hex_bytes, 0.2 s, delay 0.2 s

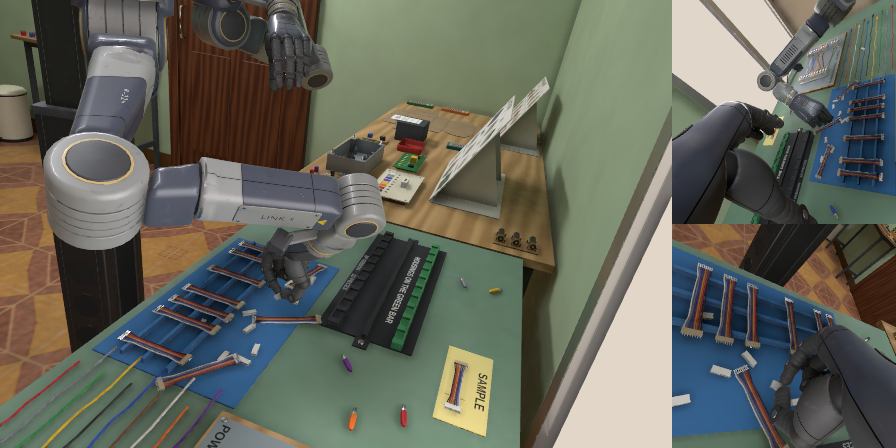R -33 449 635, -1 100 1, -69 -2 73, 0, tips 18 36 106, 19 54 108, 6 45 64, -10 43 57, -22 42 52. L -92 172 941, 6 97 -25, -24 26 94, 96, tips 15 12 123, 21 -106 124, 4 -106 125, -13 -107 122, -28 -104 102. Base. Camera 490, 5 44 90, 99 -12 0

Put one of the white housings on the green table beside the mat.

7BB6AF80E8127EBC00FFF800800800800800800800800800800800800800800800800800800800800800000800800800800800800800800800800800800800800800800800800
